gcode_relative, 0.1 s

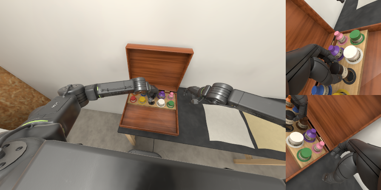R 471 -213 998, 0 0 -100, 94 34 0, 46, tips 12 10 105, 20 69 105, 6 68 105, -8 34 55, -18 33 50. L 490 -6 939, 0 0 -100, -74 68 1, 23, tips 12 -19 105, 20 -55 105, 5 -55 105, -9 -36 47, -18 -35 42. Base. Head 8 55. Camera 125 9 1478, 56 8 -82, 14 -99 0

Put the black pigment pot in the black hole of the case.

T2 G91 G1 X0.0 Y0.1 Z-2.4 A0.0 B0.0 C0.0 S7.9
T2 M100 (thumb) 1.2 0.9 -0.8
T2 M100 (index) -0.8 1.0 -0.7
